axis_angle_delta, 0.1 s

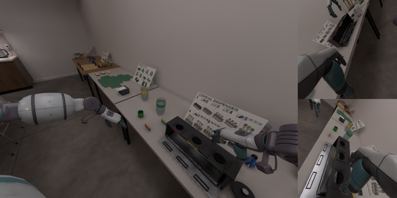R 562 -191 228, 8 -11 -99, 77 64 -1, 75, tips 21 10 153, 30 106 154, 6 106 154. L 558 438 110, 21 7 -97, -31 95 0, 59, tips 21 -3 153, 21 -112 154, 9 -54 93. Base. Camera 198 35 681, 76 33 -56, 39 -92 0

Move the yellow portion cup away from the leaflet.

right position: 1.9 -4.9 -0.4; rotation: 0.26 -0.05 -0.96 6.7; gripper: 7.5; thumb: 0.0 0.0 0.0; middle: 0.0 -0.1 0.0
left position: 0.0 0.0 0.0; rotation: 0.37 0.92 0.07 0.1; gripper: 5.9; thumb: 0.0 0.0 0.0; index: 0.0 0.0 0.0; middle: 0.0 0.0 0.0
base: 0.0 0.0 0.0
